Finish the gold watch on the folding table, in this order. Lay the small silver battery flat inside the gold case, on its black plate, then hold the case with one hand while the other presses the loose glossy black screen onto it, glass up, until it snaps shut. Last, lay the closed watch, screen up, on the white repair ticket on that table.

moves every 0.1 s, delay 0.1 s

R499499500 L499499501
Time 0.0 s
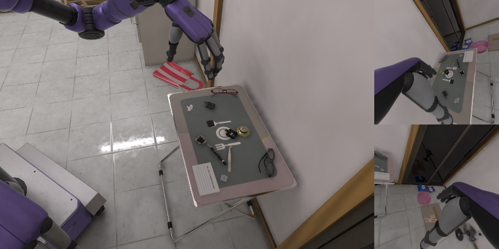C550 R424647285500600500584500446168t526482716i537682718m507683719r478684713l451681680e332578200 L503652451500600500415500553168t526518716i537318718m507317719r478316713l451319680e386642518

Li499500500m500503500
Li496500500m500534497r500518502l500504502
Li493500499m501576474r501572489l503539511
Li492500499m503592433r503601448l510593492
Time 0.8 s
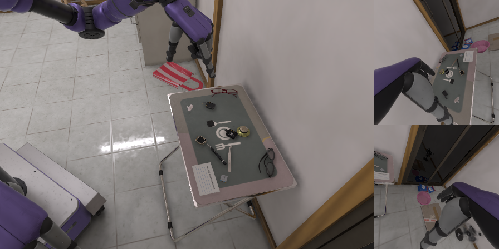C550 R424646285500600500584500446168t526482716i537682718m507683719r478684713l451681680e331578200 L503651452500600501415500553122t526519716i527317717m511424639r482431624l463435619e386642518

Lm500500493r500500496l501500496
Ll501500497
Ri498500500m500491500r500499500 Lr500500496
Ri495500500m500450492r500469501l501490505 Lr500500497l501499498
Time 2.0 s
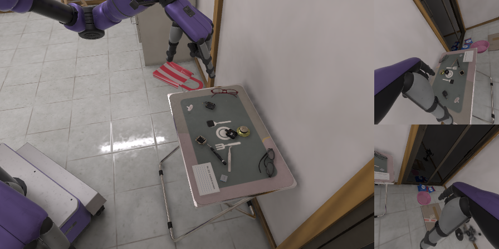C550 R424647285500600500584500446122t526481716i527682717m511576630r482570618l463568609e331578200 L503652451500600500415500553122t526519716i527317717m511424631r483430616l463432605e386642518

R504496505502499499500t500511501i500482502 L500497496499496500500t500490501i500518502
R511493511504498498500t500514502i500483502 L501495491499492499500t500486501i500517501
R518490516505497497500t500513501i500487500 L502492485498488499500t500487501i500512500
R522487520507496497500i500488500 L503491481498485499500i500512500
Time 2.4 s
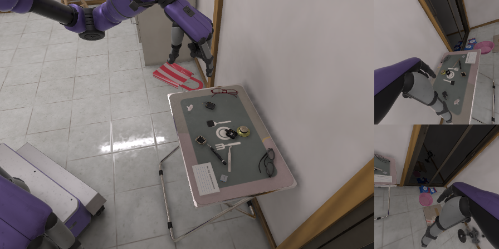C550 R427645288501600504585501448101t526493718i527664720m511576630r483570615l462568605e332579200 L504650449500600499411501546101t526508718i527337719m511424631r483430616l463432605e387643517

R524486522508496496500i500489500e503505504 L503490479497484499500i500513500
R525486522508496495500t500505498i500488500e503506504 L504490479497483499500t500496498i500512500
R525486522508496494500t500511500i500488500e502509504 L503490480497483499500t500490500i500512500
R525486522509495494500t500512500i500488500e501511504 L503490479497484499500t500488500i500512500
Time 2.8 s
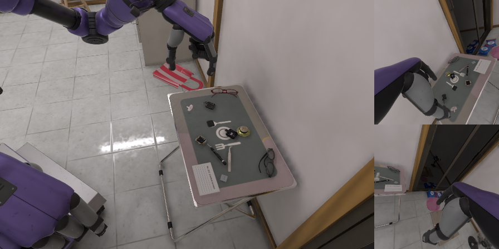C550 R438639298504599515589503454084t527501718i527648719m511576630r483570615l462568604e335579203 L506647440502600495402503521085t527499718i527353719m511424631r483430616l463432605e392644512

R525486522509496494500t500512500i500488500e501512504 L504489479497484499500t500488500i500512500
R526487521509496494500t500511500i500488497e502513506 L504489479498484499500t500489500i500512497
R526487522509496494500t500511500i500488490e503514507 L504490479498485499500t500489500i500512490
R525486522509496494500t500511500i501489483e503513507 L503490479497485499500t500489500i501512482
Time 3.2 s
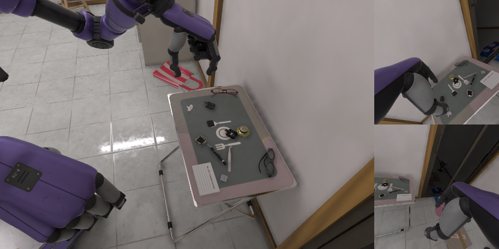C550 R448635307507597525592504460063t527515718i527633719m511576630r483570615l462568604e337581207 L508643431505600493400504497064t527486718i527367718m511424631r483430616l463432605e400645504

R525486522509497494500t500511500i502489483 L503490479497484500500t500489500i502511483
R526485522509497493500t500511500i502490490 L503490479497484500500t500489500i502509490
R525487522509496494500t500511493i501496496 L503490479497485500500t500489494i501503497
R525488522509497494500t500511488i500497499 L503490479497485500500t500488488i500503499e528493469
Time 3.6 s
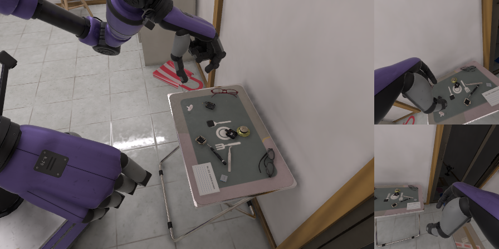C550 R461628319510592539595504468038t527531718i529616698m511576630r483570615l462568604e341583211 L511638421509599490405505468039t527470718i529384698m511424630r483430616l463432605e411646492

R521489518508498494500t501511484 L504489480498488499500t501489485i500502500e531474494
R515491514506499495500t502512485i500498500 L503492486499491500500t502488484e532455521
R512492511505499495500t501508494i500498499 L501494490498493501500t501491493e530447529
R512493512505499496500t499495504i500499500 L501495492496494501500t499504503e525448525
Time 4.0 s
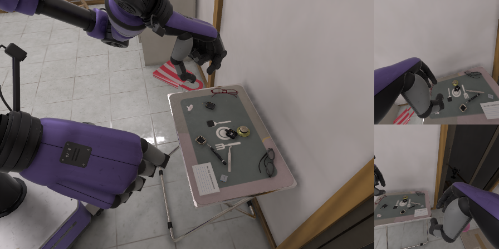C550 R469624326511588547596503473023t528546700i529615698m511576630r483570615l462568604e343586216 L513635414513599491413507452024t528455701i529385698m511424630r483430616l463432605e422635491

R511494511505499497500t500497501 L501495492496494501500t500503500e523452517
R510494510504499497500t501501495 L501495492496495502500t501499496e522456510
R510494510504499496500t501505494 L500495492496495502500e520459505
R511493510504499497500t501504497 L501494492497495501500t501496498e520460500
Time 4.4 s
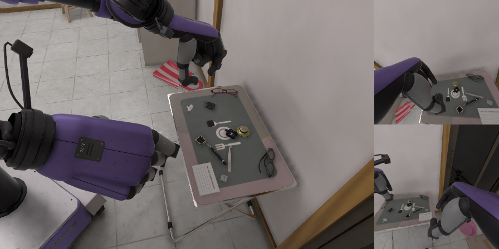C550 R475621332512584553597501476023t529546697i529615698m511576630r483570615l462568604e345588219 L514634409515598490420506440023t529454697i529385698m511424630r483430616l463432605e432614500

R511493510504499497500 L501494493497494501500e519462497
R510494510504499497500 L500495493497494502500t500498500e517467495
R509495509504500497500t500501500 L500495492497495502500e516469492
R509494510504499497500t500501500 L501495492497495501500e515470491
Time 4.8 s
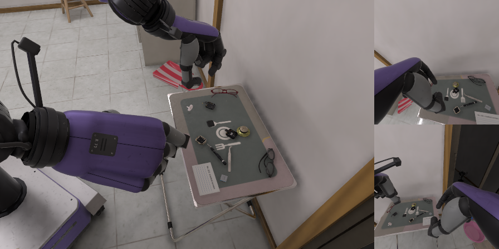C550 R481619336513580558598500479020t529549696i529615698m511576630r483570615l462568604e347589222 L515632405517598490428505431020t529451696i529385698m511424630r483430616l463432605e439597501

R509494509503499498500 L501495491497495501500e515472488
R510495510503499498500 L500495492497494502500e515474485
R507496507503500498500 L500495495498496502500e512481486
R502497504 L499496498499499501500e507492490
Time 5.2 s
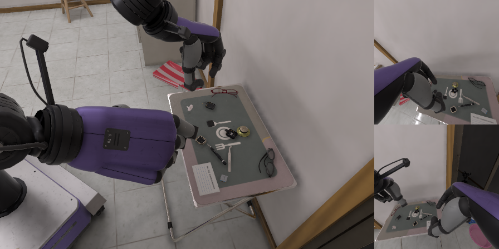C550 R485617340512578562598499481019t529550696i529615698m511576630r483570615l462568604e349590226 L516631402518598489434504425019t529450696i529385698m511424630r483430616l463432605e445583499

R499498501
hold
hold
hold
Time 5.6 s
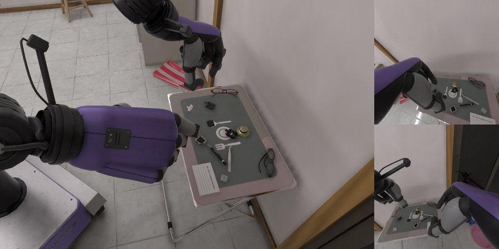C550 R486616341514577563598498481019t529550696i529615698m511576630r483570615l462568604e349591226 L516630401517598488435503424019t529450696i529385698m511424630r483430616l463432605e446580499

hold
R497498501
L498498500
R498499501
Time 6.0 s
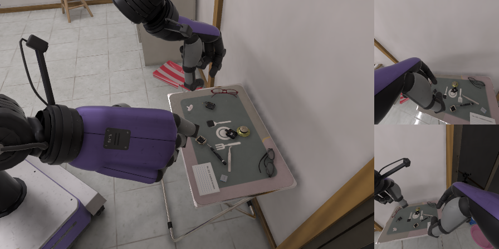C550 R485616341514577563598498481019t529550696i529615698m511576630r483570615l462568604e348591226 L515630401517598488435502424019t529450696i529385698m511424630r483430616l463432605e445580499

hold
hold
L499500501
R499501501 L499502501
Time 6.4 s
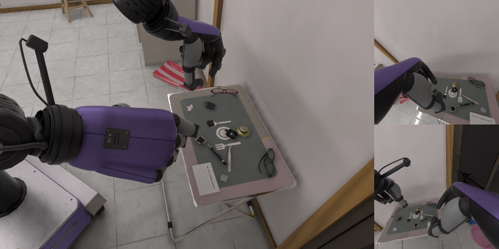C550 R485616341514577563598498481019t529550696i529615698m511576630r483570615l462568604e348591226 L515630401517598488435502424019t529450696i529385698m511424630r483430616l463432605e445580499

R499505501e502519507 L499506501e505509490
R499511501e502531510 L499510500e506514490
R499518501e502536510 L499515500e506519490
R499518501e502537509 L500517500e506521490
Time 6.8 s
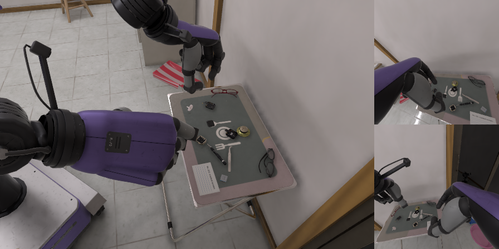C550 R485620341514577563598498481019t529550696i529615698m511576630r483570615l462568604e349597228 L515634401517598488435502424019t529450696i529385698m511424630r483430616l463432605e446583499

R498521501e502539509 L499521501e507523491
R499525501e502541509 L499525500500500500500e506524491
R500526501e502540508 L499525500e506524491
R499523501e502537507 L499523501e506525492
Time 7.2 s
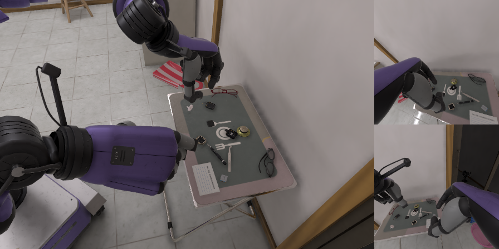C550 R485631341514577563598498481019t529550696i529615698m511576630r483570615l462568604e349613230 L515644401517598488435502424019t529450696i529385698m511424630r483430616l463432605e446590499

R499520501e503533506 L499520501e506524492
R499520501e503531506 L499519501e507523491
R499519501e503530505 L499518500500500501500e507522491
R499519500e503530505 L499519500e507522491
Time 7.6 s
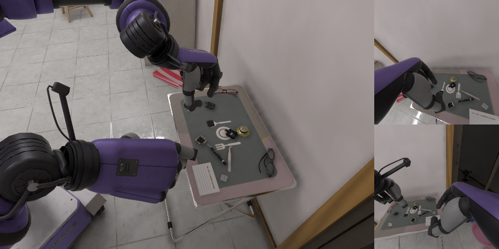C550 R485639341514577563598498481019t529550696i529615698m511576630r483570615l462568604e350627232 L515652401517598488435503424019t529450696i529385698m511424630r483430616l463432605e447599499

R498519501e503529505 L499519501e507522492
R499519501501500501500e503529504 L500519501e507522492
R499518501e504529504 L500518500e507522492
R499520501e504530505 L499520500e507523492
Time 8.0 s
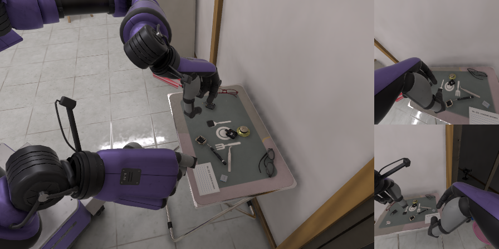C550 R485648341513576563598499480019t529550696i529615698m511576630r483570615l462568604e351640233 L515662401516598488435502424019t529450696i529385698m511424630r483430616l463432605e448607500

R499521502e503530505 L499520501e507523492
R499519501e503529504 L499519501e507523492
R499518500e504529504 L499518500e507522492
R499520501e504530504 L499519500e508523492
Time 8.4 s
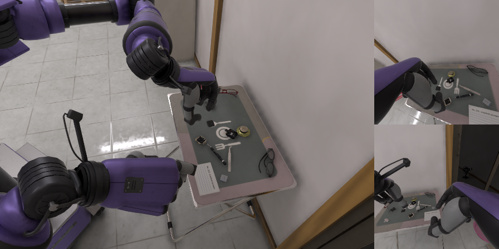C550 R485657341513576563598499480019t529550696i529615698m511576630r483570615l462568604e352652234 L515671401517598488435502424019t529450696i529385698m511424630r483430616l463432605e449615500

R499522501e503532505 L499522501e507524492
R500521500e503531505 L499521500e507523492
R499517500e503529504 L499518500e508522492
R499518502e504529504 L499518501e508522492
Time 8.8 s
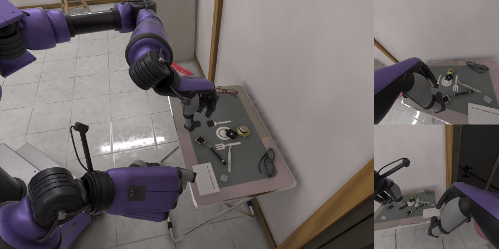C550 R485667341513576563598499480019t529550696i529615698m511576630r483570615l462568604e353665235 L515680401517598488435502424019t529450696i529385698m511424630r483430616l463432605e451623500

R499520502e504530504 L500520501e508523493
R499522501e503532505 L500521501e507524493
R499519500e503531505 L500519500e507523493
R499518501e503530505 L499518500e508522493
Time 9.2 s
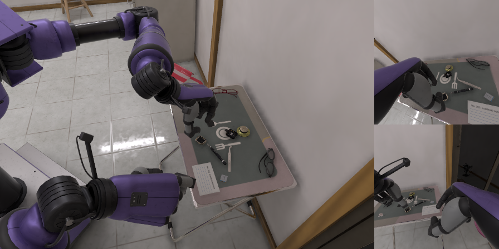C550 R485676341513576563598499480019t529550696i529615698m511576630r483570615l462568604e355678237 L515689401516598488435502424019t529450696i529385698m511424630r483430616l463432605e452631500

R499519501e504530505 L499519500e508522493
R499520501e504532506 L499519501e508523493
R500520501e503533507 L499520500e508524493
R499518501e503532508 L499519500e507523493
